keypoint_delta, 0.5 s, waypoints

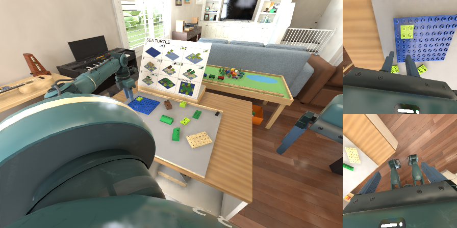R 260 218 107, 0 100 0, 61 0 -79, 110. L -240 406 630, 2 100 1, 74 -1 -67, 32. Base. Head 52 40. Camera 465, 0 64 77, 100 0 0

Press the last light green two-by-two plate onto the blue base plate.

R500500500500500500500500500 L453505457486500490510499510 B500500500
